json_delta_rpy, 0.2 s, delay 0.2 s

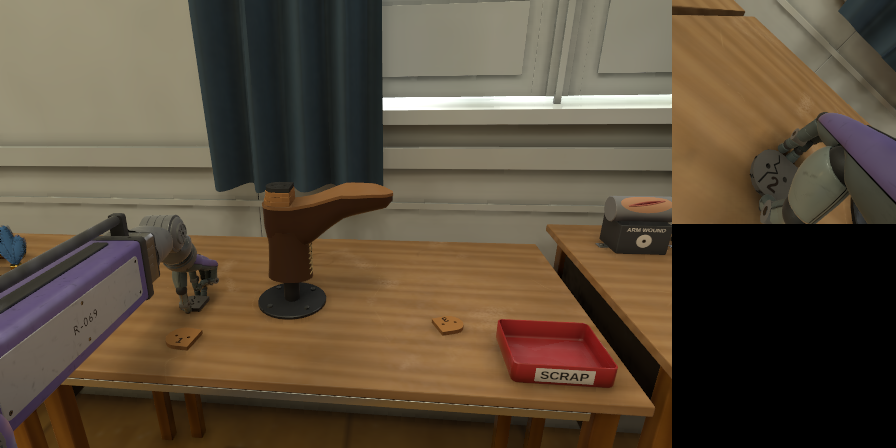R 660 89 15, 0 0 -100, 100 8 0, 51, tips 16 15 122, 23 84 123, 6 79 123, -9 30 75, -17 31 66. Camera -115 -392 513, 91 19 -36, 19 -98 -2

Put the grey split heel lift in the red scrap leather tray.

{"arm": {"position": {"x": 0.0, "y": -0.3, "z": 5.5}, "grip": 0.38, "thumb": {"thumb_x": -1.1, "thumb_y": 0.9, "thumb_z": 0.5}, "index": {"index_x": 0.0, "index_y": -1.0, "index_z": 0.5}, "ring": {"ring_x": 0.2, "ring_y": -0.9, "ring_z": -2.9}, "little": {"little_x": 0.3, "little_y": -0.5, "little_z": -3.7}}}
